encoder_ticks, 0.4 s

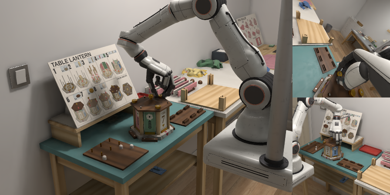R joints -3 29 91 -57 114 114, 547 -63 164, 0 0 -100, -80 -60 0, 14, tips 18 50 176, 34 85 177, 9 85 177, -14 61 79, -31 59 72. Torso joints 530. Base. Camera -337 1160 720, 58 -73 -35, -79 -61 -3
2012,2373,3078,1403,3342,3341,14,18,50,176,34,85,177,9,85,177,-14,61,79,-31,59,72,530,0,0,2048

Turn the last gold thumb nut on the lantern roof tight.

2038,2401,3034,1431,3405,3399,0,27,77,166,32,74,173,9,72,171,-15,61,79,-30,59,72,530,0,0,2048
